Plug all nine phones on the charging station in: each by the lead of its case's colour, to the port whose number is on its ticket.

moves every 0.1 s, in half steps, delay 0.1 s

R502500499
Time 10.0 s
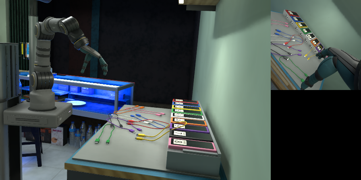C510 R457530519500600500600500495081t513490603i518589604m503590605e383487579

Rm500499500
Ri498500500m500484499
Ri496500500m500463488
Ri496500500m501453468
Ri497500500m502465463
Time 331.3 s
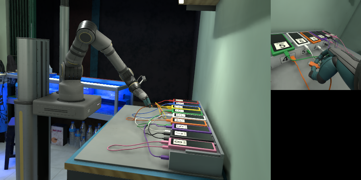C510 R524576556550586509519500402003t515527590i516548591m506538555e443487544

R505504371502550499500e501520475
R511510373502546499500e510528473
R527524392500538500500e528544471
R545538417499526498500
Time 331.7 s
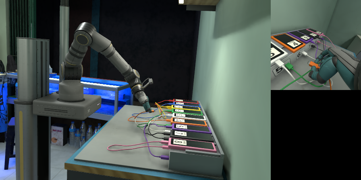C510 R525578533551586496489501401003t515527590i516548591m506538555e445492539

R556536449499514498500
R555524472t500504498i500495498m500500499
R539508488498502501500t501505498
Rt501506497i501494497m500500498
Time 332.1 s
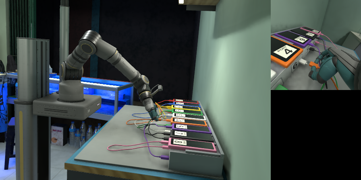C510 R534583524550586491480501402003t515527590i515548592m506538554e452500537

Rt501503499i501496499
Rt500503499i501497499m499500500
Rm500500501
Ri500497498
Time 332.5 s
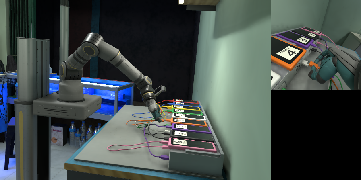C510 R536583523550586490480500402003t516527590i516548592m505538553e453500537

R504498500
R519496498501498502500
R535496495501496506500
R535496495
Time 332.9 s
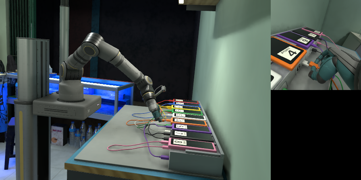C510 R537583523549586491480500402003t516527590i515548592m506538554e454501537

R524498495
R513498498
R508498498
R510500498
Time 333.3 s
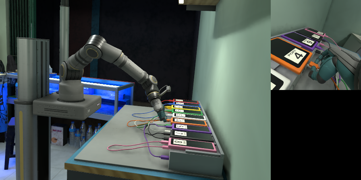C510 R541583523547588491482500402003t516527590i515548592m506538554e456503538

R510500498
R510500498
R510498498
hold
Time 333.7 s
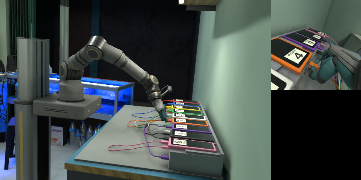C510 R543583522547588491482500402003t516527590i515548592m506538554e457504538

hold
R503500501t501504499i501496498
Rt501505498
Ri501494497m500500499
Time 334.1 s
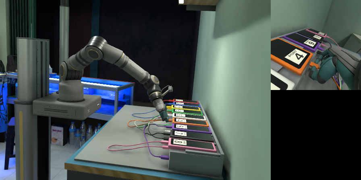C510 R544582522548588491482500402003t515527590i515548592m506538554e457504538

Rt501508497i501492496
R502500499500502500500t502515492i503486491m500500501
R504500498t503521487i505481486m500500501
R506500499500506500500m499500500
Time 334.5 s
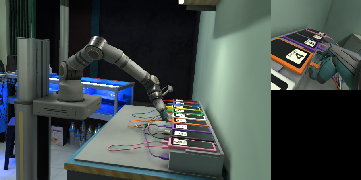C510 R544582522548588491481500402003t515527590i515548591m506538554e458504538

R506500499500508500500t503522486i505480485m500500499
R509500500500512500500
R511500499502514499500
R513500498505514497500
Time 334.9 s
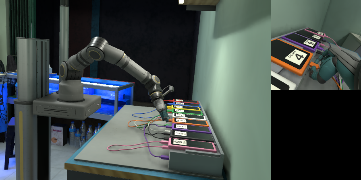C510 R544582522547588488476500403003t515528590i515548592m506538553e460505539

R513500498506514499500
R510500498
hold
R508500498502502499500
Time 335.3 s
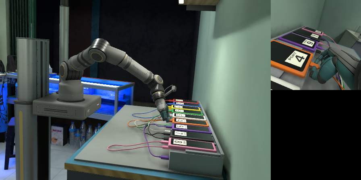C510 R545582522546588487469503405003t514528590i515548592m506538553e461507539

hold
hold
R505500497t504517490i504483489
R502500499t501506497i501494497
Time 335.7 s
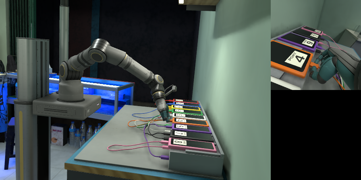C510 R545582522547588488469503405003t514528590i515548592m506538553e461507539

Rt500499500i500501500
R502500499500498500500t500498500
R496500500497494499500t500498500i500502500
R487500502497488499500t500497500i499502500
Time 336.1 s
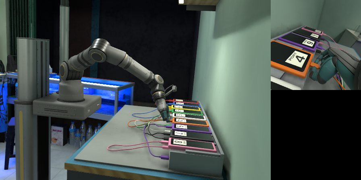C510 R545582522547587488470503405005t514526590i515550592m506538553e460506539

R478502504496480497500t500496500i499504500e471482485
R475502507495474498500t500498500i499504500m500500501
R478502506496480497500t501500500m500499505
R488500503497488499500m500500505
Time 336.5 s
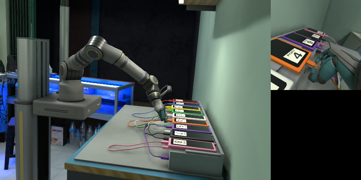C510 R541583523550586492483501402010t514523590i514554592m506537555e456503537

Rt500501500i500500499m500500505
Rt500501500m500500505
hold
Rt500502500i500497500
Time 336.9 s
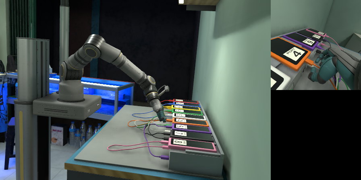C510 R541583524550586492484500401009t515524590i515554591m506537561e455502537

R500500500501502502500t500504500i500495500
R500502500t500504500
Ri501495500
Rt500502500i501495500
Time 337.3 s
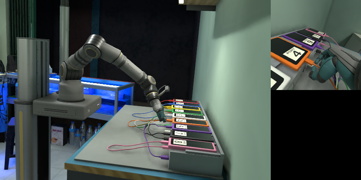C510 R541583524549587492483501401002t515528590i515549592m506537562e455503537

R502500499t500502500i501495500
Rt500503500i500495500
Rt500504500i499500500
R504500500t500503498i500497498
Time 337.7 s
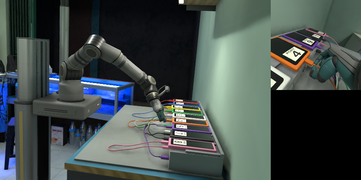C510 R541583524549587492483501401000t515530591i516545592m506537562e455503537

R508500498t501510494i502489493m500500498
R510500498500502500500t503515490i504484489m500500497
R512500497502506499500t503517489i504483488
R515500499506510499500m500500497
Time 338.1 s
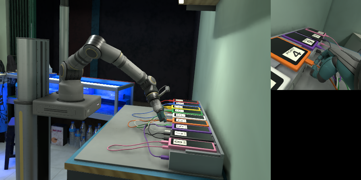C510 R541583523549587492482501402000t515532589i516544591m506537559e456503537

R517500499508512498500
R520500500508510498500m500500497
R520500500504506498500
hold
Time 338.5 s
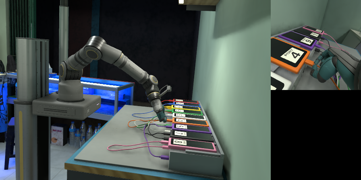C510 R541583523549587492475505403000t514532589i516544590m506537556e457504537

Rm500500498
R520500500500500500500
hold
Rm500501498
R518500500t503516491i504484490m500500499
R511500499t502507503i500493502m500500501
R503500501t500484516i497520516m499499506
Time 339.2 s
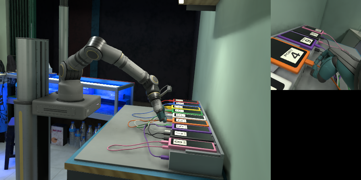C510 R541583523549587491475505403000t514532589i516544591m506538553e457504537

R501500502t496464515i496540514m499499505
R501500502t499459508i498545505m500500506
R482488504t500471499i501526498m500500504
R467474505500498500500m500500503
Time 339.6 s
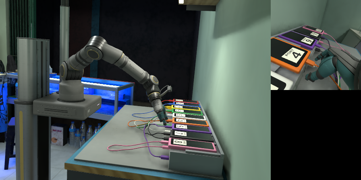C510 R541583523549587492475505403051t511497605i512585605m505537560e456503537

R452462507501488502500
R443456507500476504500e428444497
R437458508501456506500
R437462508499442507500
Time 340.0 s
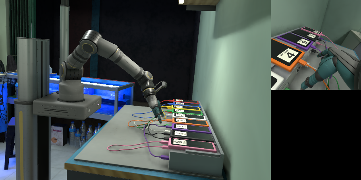C510 R533577525549587496484505401061t513489603i513589604m505536562e445494537

R435466508497432508500
R434468509495428509500e395442530
R434468509495426509500e399448539
R434468509495426509500e409454550
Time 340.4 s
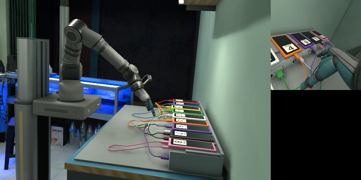C510 R521571527542590513524503403061t513489603i513589604m505536562e426483542

R436470510495428509500e417466548
R438472509494428507500e400508499
R442470508494430505500e369564438
R441466506495428503500e351614405
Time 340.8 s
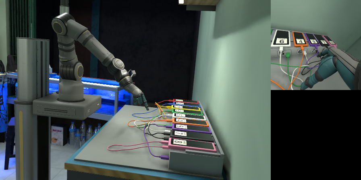C510 R509566530528592526564502423061t513489603i513589604m505536562e409482543

R439462507494432501500
R440464509496438500500
R443468509496456502500
R447474510499474503500
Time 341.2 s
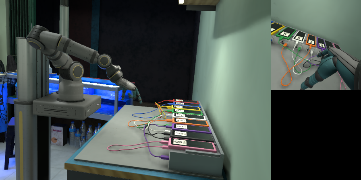C510 R498560531517594530588499453061t513489603i513589604m505536562e388503532

R461482507501488502500
hold
hold
hold
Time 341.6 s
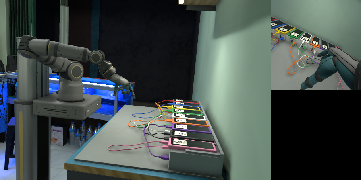C510 R491557532514594532592500461061t513489603i513589604m505536562e382508533

hold
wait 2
R504502498
hold
hold
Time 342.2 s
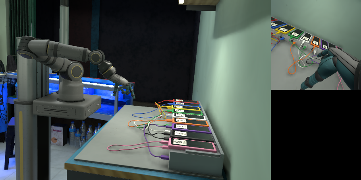C510 R491557532514594532592500461061t513489603i513589604m505536562e383508533

hold
hold
hold
hold
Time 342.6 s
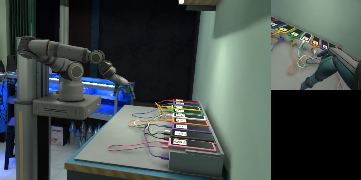C510 R492557532514594532592500460061t513489603i513589604m505536562e383508533

hold
hold
hold
hold
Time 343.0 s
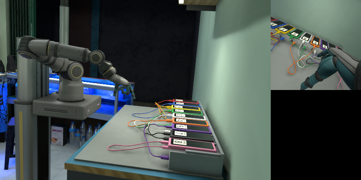C510 R492557532514594532592500460061t513489603i513589604m505536562e383508533

done
